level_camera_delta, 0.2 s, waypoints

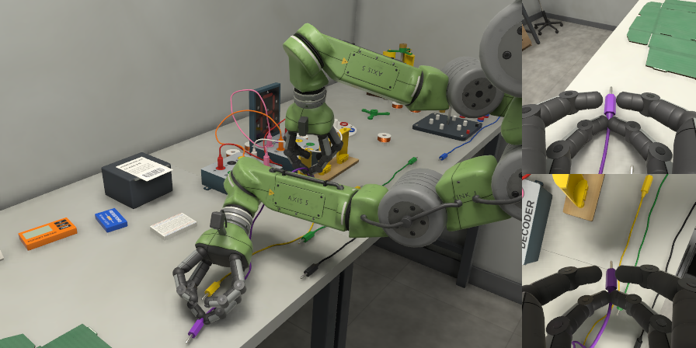R 104 433 943, 7 98 19, 93 0 -36, 12, tips 18 -14 131, 18 14 130, -18 7 144, -18 -6 143. L -93 533 609, -29 49 -82, -94 0 33, 12, tips 18 14 131, 18 -14 130, -18 -7 145, -18 6 143. Base. Camera 560, 0 43 90, 100 0 0

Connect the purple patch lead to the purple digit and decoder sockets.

R499500501500501500500t500500499i500500500m500488494r500512494 L499486500508498499501t500500499i500500500m500517491r500493497 B500500500
